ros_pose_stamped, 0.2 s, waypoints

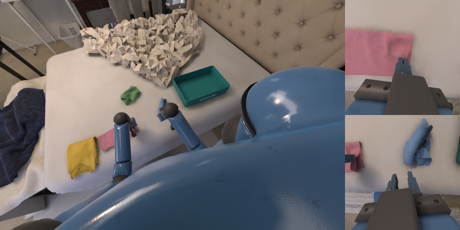R 437 -136 122, 40 7 -91, 17 -98 0, 29. L 506 85 40, 23 -2 -97, -4 -100 1, 2. Base. Camera 88 -29 809, 42 -22 -88, -45 -89 0
right_pose: {position: {x: 0.4375, y: -0.1360, z: 0.1215}, orientation: {x: -0.975, y: -0.086, z: -0.206, w: 0.018}}
right_gripper: {position: 0.0290}
left_pose: {position: {x: 0.5058, y: 0.0851, z: 0.0400}, orientation: {x: 0.993, y: -0.022, z: 0.116, w: 0.008}}
left_gripper: {position: 0.0022}
base: {forward: 0.0000, left: 0.0000, turn_left: 0.000}

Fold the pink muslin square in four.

right_pose: {position: {x: 0.4375, y: -0.1361, z: 0.1214}, orientation: {x: -0.975, y: -0.086, z: -0.206, w: 0.018}}
left_pose: {position: {x: 0.5055, y: 0.0835, z: 0.0331}, orientation: {x: 0.995, y: -0.019, z: 0.097, w: -0.009}}
left_gripper: {position: 0.0051}
